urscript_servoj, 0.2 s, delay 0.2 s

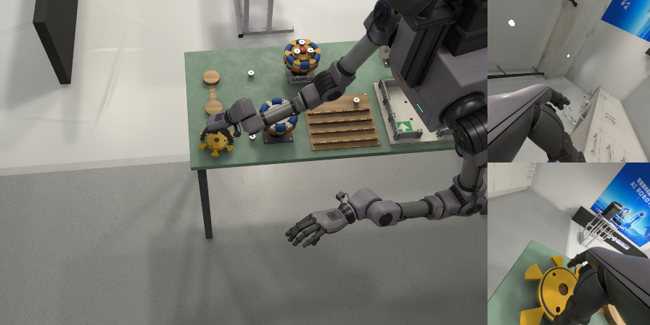R joints 20 6 50 -19 -38 42, 563 -379 835, -1 0 -100, 86 -50 0, 71, tips 15 -12 123, 26 104 124, 5 44 74, -11 41 66, -27 38 59. L joints -18 8 125 158 25 -167, 484 216 1096, 72 25 -65, -69 13 -71, 96, tips 15 12 123, 26 -105 124, 5 -106 125, -16 -106 122, -40 -102 103. Torso joints 632. Base. Camera 877 718 2556, -19 -48 -86, -94 35 1
servoj([0.3411, 0.1041, 0.8676, -0.3373, -0.6716, 0.7277]) # right
rq_move(66) # right
set_thumb([0.015, -0.012, 0.123]) # right
set_index([0.026, 0.104, 0.124]) # right
set_middle([0.005, 0.044, 0.074]) # right
set_ring([-0.011, 0.041, 0.066]) # right
set_little([-0.027, 0.038, 0.059]) # right
servoj([-0.3155, 0.1406, 2.1845, 2.7647, 0.4349, -2.9157]) # left
rq_move(0) # left
set_thumb([0.015, 0.012, 0.123]) # left
set_index([0.026, -0.105, 0.124]) # left
set_middle([0.005, -0.106, 0.125]) # left
set_ring([-0.016, -0.106, 0.122]) # left
set_little([-0.040, -0.102, 0.103]) # left
set_torso([0.632])
set_base([0.000, 0.000, 0.0000])

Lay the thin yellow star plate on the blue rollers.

servoj([0.3468, 0.1038, 0.8418, -0.3480, -0.6512, 0.7420]) # right
rq_move(89) # right
set_thumb([0.015, -0.005, 0.124]) # right
set_index([0.025, 0.097, 0.125]) # right
set_ring([-0.012, 0.041, 0.065]) # right
set_little([-0.027, 0.037, 0.058]) # right
servoj([-0.3154, 0.1408, 2.1843, 2.7656, 0.4351, -2.9160]) # left
